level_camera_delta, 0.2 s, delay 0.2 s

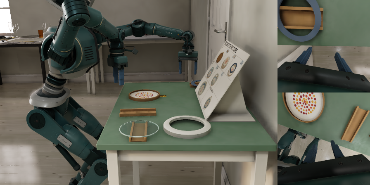R -105 353 1331, 0 100 -1, 50 -1 -87, 46. L 273 410 1702, 0 100 0, -96 0 29, 76. Base. Camera 468, -1 29 96, 100 4 0

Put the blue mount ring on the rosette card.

R501501499500500500500 L501501499500500500500 B536460500
